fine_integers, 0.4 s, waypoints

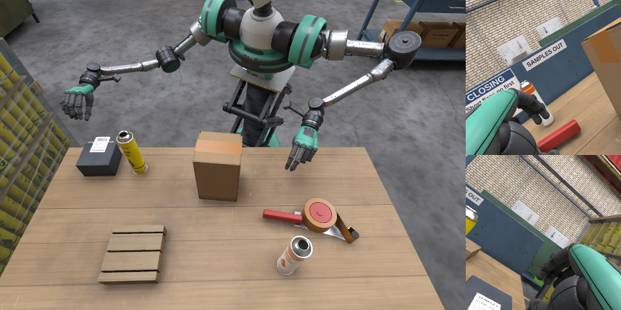R 707 -402 173, 65 40 -64, 56 32 76, 28, tips 15 25 124, 21 68 126, 4 69 126, -12 69 122, -28 71 109. L 483 343 148, 56 -3 -83, -81 -21 -54, 46, tips 15 -17 124, 23 -77 126, 7 -77 125, -10 -40 66, -22 -39 59. Base. Camera 997 393 784, -55 -29 -78, -50 86 3
70680,-40175,17323,12612,21936,10291,2819,1529,2504,12410,2068,6789,12576,445,6857,12563,-1204,6867,12171,-2783,7070,10896,48275,34259,14767,-20978,17139,-6725,4558,1513,-1659,12423,2347,-7741,12574,655,-7695,12534,-967,-4016,6569,-2152,-3897,5938,0,0,0

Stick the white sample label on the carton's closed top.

70771,-41100,16805,12636,21952,10221,2805,1545,2529,12454,2067,6784,12577,446,6851,12566,-1206,6903,12178,-2778,7055,10894,48271,34273,14722,-20983,17140,-6725,4548,1455,-1623,12391,2347,-7726,12572,657,-7712,12539,-975,-4097,6494,-2115,-3905,5873,-4,-6,-2
